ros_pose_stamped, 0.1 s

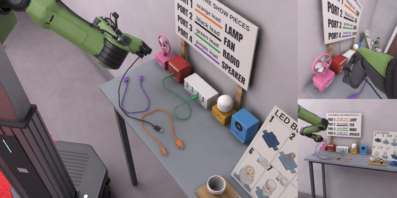R 255 -509 128, 31 -42 -85, -50 -84 22, 2, tips 18 34 107, 19 57 108, 7 45 63, -10 43 56. Base. Camera -874 -830 1127, 65 19 -74, 20 -98 -8
pose: {position: {x: 0.2547, y: -0.5088, z: 0.1278}, orientation: {x: 0.935, y: -0.230, z: 0.208, w: 0.171}}
gripper: {position: 0.0024}
thumb: {thumb_x: 0.0181, thumb_y: 0.0335, thumb_z: 0.1067}
index: {index_x: 0.0189, index_y: 0.0569, index_z: 0.1080}
middle: {middle_x: 0.0067, middle_y: 0.0450, middle_z: 0.0633}
ring: {ring_x: -0.0101, ring_y: 0.0428, ring_z: 0.0563}
base: {forward: 0.0000, left: 0.0000, turn_left: 0.000}

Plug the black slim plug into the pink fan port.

pose: {position: {x: 0.2561, y: -0.5086, z: 0.1064}, orientation: {x: 0.930, y: -0.262, z: 0.208, w: 0.151}}
gripper: {position: 0.0000}
thumb: {thumb_x: 0.0191, thumb_y: 0.0435, thumb_z: 0.1017}
index: {index_x: 0.0209, index_y: 0.0469, index_z: 0.1020}
middle: {middle_x: 0.0067, middle_y: 0.0450, middle_z: 0.0643}
ring: {ring_x: -0.0101, ring_y: 0.0420, ring_z: 0.0560}
